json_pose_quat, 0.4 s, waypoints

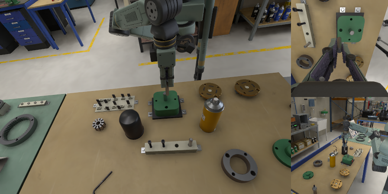R 640 -23 223, 2 0 -100, -98 -22 -2, 11. Base. Camera 1030 45 600, -61 -26 -75, -22 96 -15
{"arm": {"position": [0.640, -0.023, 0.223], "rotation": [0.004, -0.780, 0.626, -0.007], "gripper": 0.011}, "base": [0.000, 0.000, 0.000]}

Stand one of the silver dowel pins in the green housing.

{"arm": {"position": [0.564, -0.048, 0.175], "rotation": [0.001, -0.779, 0.626, -0.001], "gripper": 0.000}}
